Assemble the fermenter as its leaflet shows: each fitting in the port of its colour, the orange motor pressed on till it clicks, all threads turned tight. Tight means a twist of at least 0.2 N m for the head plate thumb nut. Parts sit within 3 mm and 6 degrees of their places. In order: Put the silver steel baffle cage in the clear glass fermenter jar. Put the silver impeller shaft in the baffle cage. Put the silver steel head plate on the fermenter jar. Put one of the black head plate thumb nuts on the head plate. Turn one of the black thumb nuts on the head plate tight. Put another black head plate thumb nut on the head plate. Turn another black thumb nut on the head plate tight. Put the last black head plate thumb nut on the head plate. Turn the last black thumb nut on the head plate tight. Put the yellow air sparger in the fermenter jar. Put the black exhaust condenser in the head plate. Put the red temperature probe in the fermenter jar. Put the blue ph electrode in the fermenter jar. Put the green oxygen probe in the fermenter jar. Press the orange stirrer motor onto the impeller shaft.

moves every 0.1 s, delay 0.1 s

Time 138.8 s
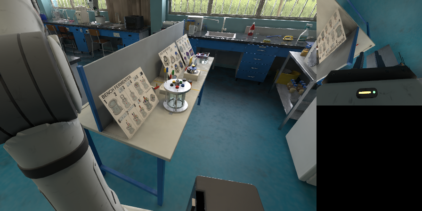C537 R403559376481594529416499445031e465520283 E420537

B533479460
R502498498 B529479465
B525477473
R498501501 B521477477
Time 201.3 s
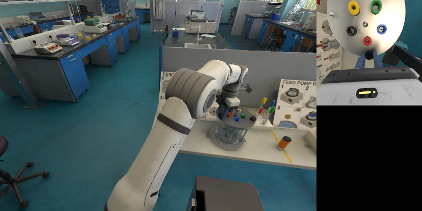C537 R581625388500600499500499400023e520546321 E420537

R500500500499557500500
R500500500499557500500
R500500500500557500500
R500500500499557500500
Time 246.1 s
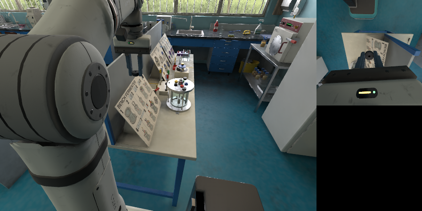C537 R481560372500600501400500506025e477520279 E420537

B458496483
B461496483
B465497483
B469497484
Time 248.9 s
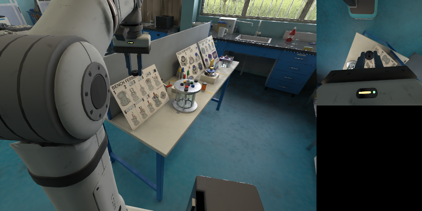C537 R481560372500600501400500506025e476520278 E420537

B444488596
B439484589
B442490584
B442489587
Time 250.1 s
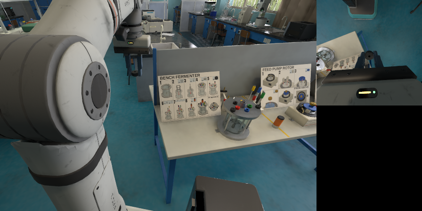C537 R481559372501600502400501506025e478520280 E420537

B465483558
B468480550
B472479541
B478480537
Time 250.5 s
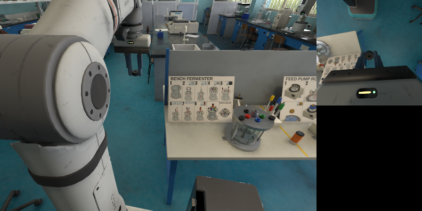C537 R481560372500600501400500506025e475520279 E420537

B482478528
R502500501 B486477518
B491477512
B496477502
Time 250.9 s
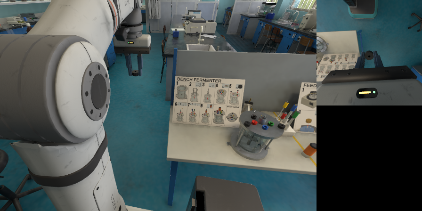C537 R481560372500600501400500506025e474520279 E420537

B499476494
B499476494
R500500500 B495476493
B490476493
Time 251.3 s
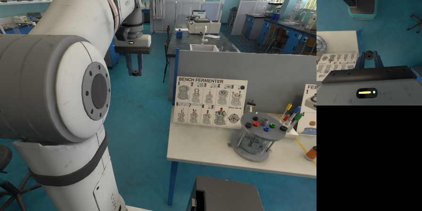C537 R481560372500600501400500506025e475520280 E420537

B485476490
B480477487
B475477484
B471478483
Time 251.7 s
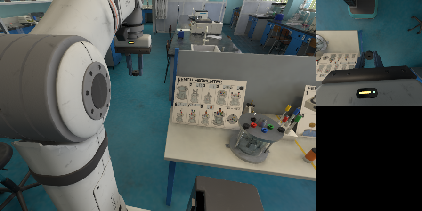C537 R482560372500600501400500506025e477520279 E420537

B467478481
B462479481
B459480481
B456480481
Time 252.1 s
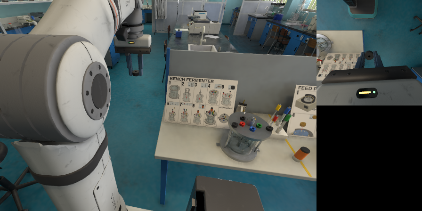C537 R481560372500600501400500506025e477520279 E420537

B452481480
B449482480
B448482480
B446483480
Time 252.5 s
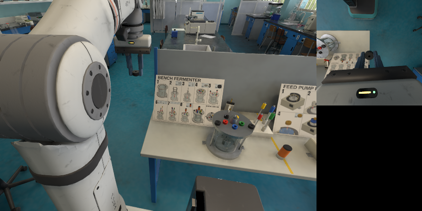C537 R481560372500600501400500506025e477520279 E420537

B444484479
B442485479
B441486479
B441487479
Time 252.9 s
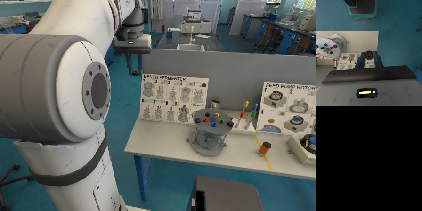C537 R481560372500600501400500506025e478520279 E420537

B442488478
B442489478
B442490478
B444491478
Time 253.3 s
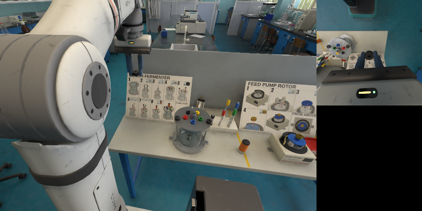C537 R481560372500600501400500506025e478520279 E420537

B445491477
B447492477
B449493477
B452494477
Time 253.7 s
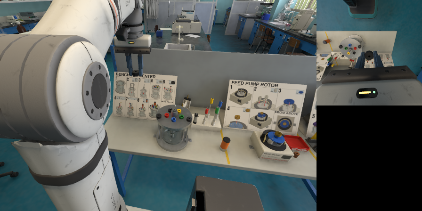C537 R481560372500600501400500506025e477520279 E420537

B455495476
B459495476
B462496476
B465497476
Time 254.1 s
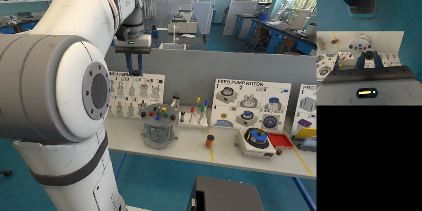C537 R481560372500600501400500506025e476520279 E420537

B469497476
B474497476
R498500500 B479498477
B483498478
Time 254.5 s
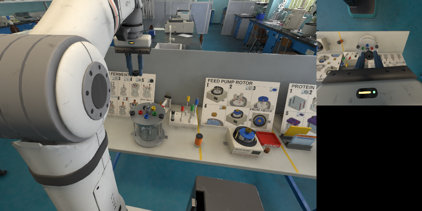C537 R481560372500600501400500506025e475520280 E420537

B488499482
B493499484
R498500500
hold
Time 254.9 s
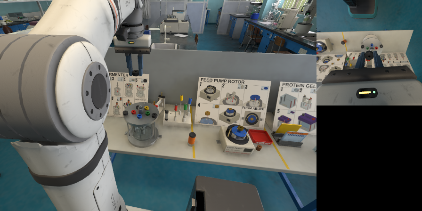C537 R481560372500600501400500506025e475520280 E420537

hold
hold
hold
hold
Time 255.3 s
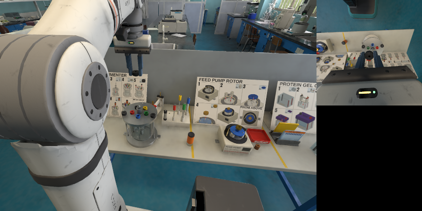C537 R481560372500600501400500506025e475520280 E420537

hold
R500506505500495500500 B500500500
R500513511500489500500
R499523519500482500500
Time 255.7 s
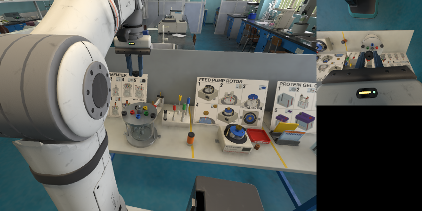C537 R481562374500600501400500499025e475520281 E420537

R499530524500477500500
R499534527500473499500
R500536529500471499500
R500537530500470500500
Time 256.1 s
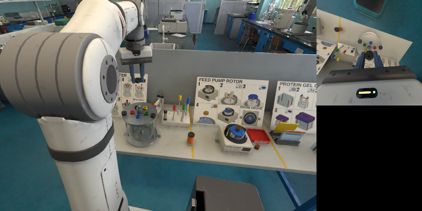C537 R481576385500600500407500462025e475521291 E420537

R499537530501470500500
R499536530501470500500
R499536529501471500500
R500537530500471500500
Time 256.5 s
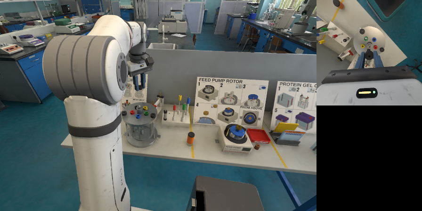C537 R481592397499600500432499427025e476525304 E420537

R500537530500470499500
R499536529501471499500
R499534527501472500500
R499530524500475500500
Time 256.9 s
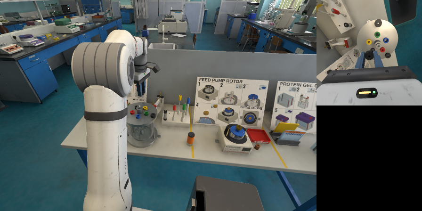C537 R481607409500600499468499405025e476532318 E420537

R500525521500479500500
R499519515501485500500
R500513510501489500500
R500508506500493500500
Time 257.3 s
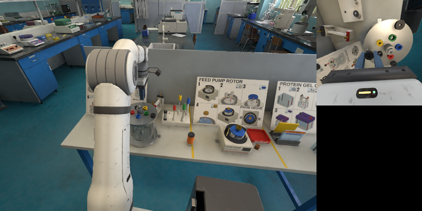C537 R480616416500600499492499400025e476536326 E420537

R500504504500496500500
R500502502
hold
hold
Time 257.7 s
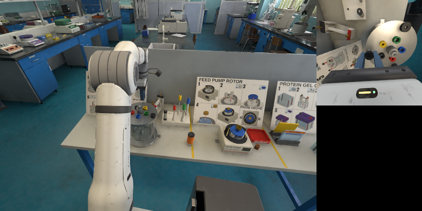C537 R480617417500600499496499400025e476537327 E420537

R500500500
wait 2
R500505500500500499500
R499510500
R499512500
